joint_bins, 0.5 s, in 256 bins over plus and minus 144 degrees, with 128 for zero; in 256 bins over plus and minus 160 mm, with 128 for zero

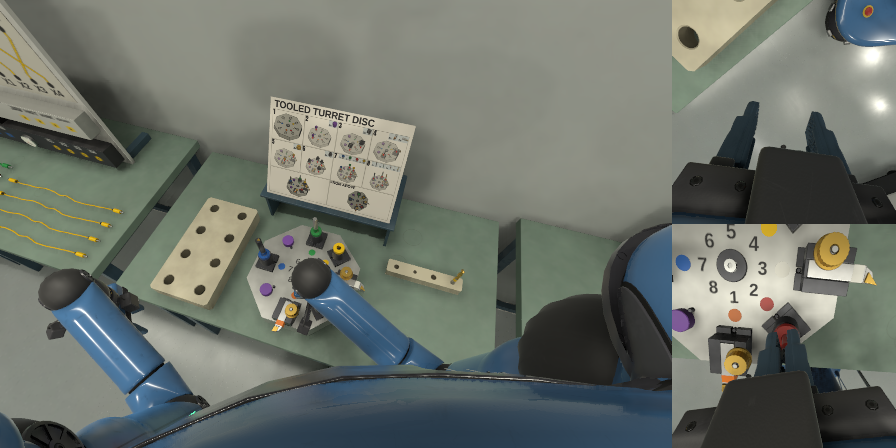R joints -42 -6 117 -10 -105 53, 355 -23 992, 19 -6 -98, -25 -97 1, 9. L joints 35 3 110 0 -112 -111, 375 424 996, 0 0 -100, -97 -25 0, 52. Torso joints 830. Base. Head -11 58. Camera 98 -14 1742, 52 -10 -85, -20 -98 0

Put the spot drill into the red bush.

128 127 124 128 132 129 1 128 128 128 128 128 128 140 128 128 128 128 128 128
